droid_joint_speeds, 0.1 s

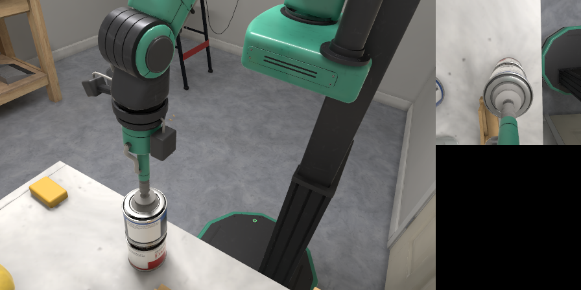R joints -83 53 0 83 0 44 83, 127 516 159, 0 0 -100, 0 -100 0, 0. Torso joints 928. Camera -109 784 583, 32 -71 -63, -87 -49 11

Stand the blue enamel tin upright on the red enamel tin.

[0.00, 0.06, 0.01, -0.04, 0.00, -0.03, 0.00, 1.00, 0.000]
